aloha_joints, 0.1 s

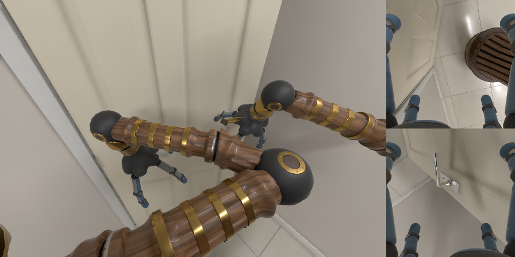R joints 49 87 -73 128 72 -88 102, 657 -126 1204, 48 17 -86, 81 -47 36, 195, tips 0 -110 179, 109 0 179, 0 109 179, -109 0 179. L joints -63 92 81 147 -86 -108 -5, 454 183 1127, 18 -28 -94, -25 -94 24, 195, tips 0 110 179, 110 0 179, 0 -110 179, -110 0 179. Torso joints 367. Camera 122 7 1625, 78 10 -61, 12 -99 0
[-1.107, 1.608, 1.421, 2.569, -1.496, -1.889, -0.092, 1.00, 0.000, 0.110, 0.179, 0.110, 0.000, 0.179, 0.000, -0.110, 0.179, -0.110, 0.000, 0.179, 0.861, 1.525, -1.275, 2.231, 1.258, -1.544, 1.774, 1.00, 0.000, -0.110, 0.179, 0.109, 0.000, 0.179, 0.000, 0.109, 0.179, -0.109, 0.000, 0.179, 0.367]

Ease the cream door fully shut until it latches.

[-1.107, 1.608, 1.421, 2.569, -1.496, -1.889, -0.092, 1.00, 0.000, 0.110, 0.179, 0.110, 0.000, 0.179, 0.000, -0.110, 0.179, -0.110, 0.000, 0.179, 0.858, 1.526, -1.273, 2.230, 1.259, -1.546, 1.777, 1.00, 0.000, -0.110, 0.179, 0.109, 0.000, 0.179, 0.000, 0.109, 0.179, -0.109, 0.000, 0.179, 0.367]
